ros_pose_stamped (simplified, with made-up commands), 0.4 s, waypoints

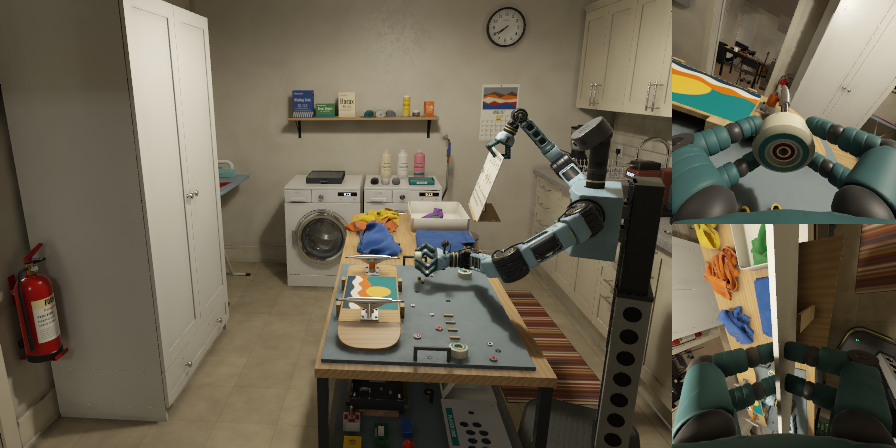R 484 -419 410, 42 13 -90, -86 -27 -44, 0, tips 19 -7 107, 19 5 108, -19 6 108, -19 -7 108. L 634 236 107, 93 37 0, 34 -85 39, 35, tips 19 26 111, 19 -26 111, -19 -25 111, -19 25 111. Base. Camera 54 1954 738, 45 -85 -26, -88 -47 -1
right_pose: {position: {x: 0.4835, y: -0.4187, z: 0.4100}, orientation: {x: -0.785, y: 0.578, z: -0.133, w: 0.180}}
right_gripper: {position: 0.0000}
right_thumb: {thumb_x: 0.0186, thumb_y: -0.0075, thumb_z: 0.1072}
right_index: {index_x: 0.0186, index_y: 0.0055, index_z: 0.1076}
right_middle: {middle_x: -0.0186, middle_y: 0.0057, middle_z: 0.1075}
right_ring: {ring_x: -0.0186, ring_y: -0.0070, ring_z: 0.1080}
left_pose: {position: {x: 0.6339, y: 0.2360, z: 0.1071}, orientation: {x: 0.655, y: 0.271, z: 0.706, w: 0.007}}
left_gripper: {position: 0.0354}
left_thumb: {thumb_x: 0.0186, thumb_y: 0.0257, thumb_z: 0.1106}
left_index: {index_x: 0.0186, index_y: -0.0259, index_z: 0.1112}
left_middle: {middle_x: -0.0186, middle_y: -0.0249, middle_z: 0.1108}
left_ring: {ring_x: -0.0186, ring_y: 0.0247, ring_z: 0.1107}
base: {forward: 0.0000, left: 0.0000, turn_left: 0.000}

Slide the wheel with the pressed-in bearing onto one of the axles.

right_pose: {position: {x: 0.4831, y: -0.4185, z: 0.4111}, orientation: {x: -0.785, y: 0.577, z: -0.133, w: 0.180}}
right_thumb: {thumb_x: 0.0186, thumb_y: 0.0016, thumb_z: 0.0991}
right_index: {index_x: 0.0186, index_y: -0.0074, index_z: 0.0986}
right_middle: {middle_x: -0.0186, middle_y: -0.0083, middle_z: 0.0966}
right_ring: {ring_x: -0.0186, ring_y: 0.0099, ring_z: 0.0890}
left_pose: {position: {x: 0.6712, y: 0.2488, z: 0.1072}, orientation: {x: 0.650, y: 0.277, z: 0.708, w: 0.002}}
left_gripper: {position: 0.0208}
left_thumb: {thumb_x: 0.0186, thumb_y: 0.0175, thumb_z: 0.1074}
left_index: {index_x: 0.0186, index_y: -0.0111, index_z: 0.1034}
left_middle: {middle_x: -0.0186, middle_y: -0.0121, middle_z: 0.1047}
left_ring: {ring_x: -0.0186, ring_y: 0.0121, ring_z: 0.1047}
base: {forward: -0.0001, left: 0.0002, turn_left: 0.000}
